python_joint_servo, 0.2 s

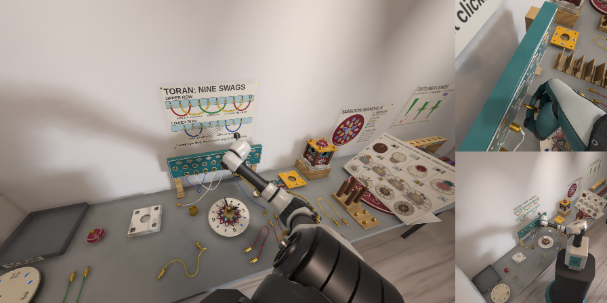R joints 12 46 99 28 -95 133, 469 -517 162, 59 21 -78, -38 -78 -50, 2, tips 18 34 106, 18 57 108, 6 45 63, -10 43 56, -22 42 51. Torso joints 417. Base. Head -45 35. Camera 56 -68 717, 58 -58 -58, -71 -71 0
arm.servo_j([0.208, 0.799, 1.730, 0.491, -1.658, 2.326])
arm.gripper.move(0.002)
arm.move_thumb(0.018, 0.034, 0.106)
arm.move_index(0.018, 0.057, 0.108)
arm.move_middle(0.006, 0.045, 0.063)
arm.move_ring(-0.010, 0.043, 0.056)
arm.move_little(-0.022, 0.042, 0.051)
torso.move(0.417)
base.move(0.000, 0.000, 0.000)
head.move(-0.784, 0.610)

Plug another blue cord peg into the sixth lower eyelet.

arm.servo_j([0.224, 0.793, 1.713, 0.482, -1.650, 2.306])
arm.gripper.move(0.000)
arm.move_thumb(0.018, 0.037, 0.105)
arm.move_index(0.019, 0.052, 0.105)
arm.move_middle(0.006, 0.044, 0.063)
arm.move_ring(-0.011, 0.042, 0.056)
arm.move_little(-0.022, 0.042, 0.052)
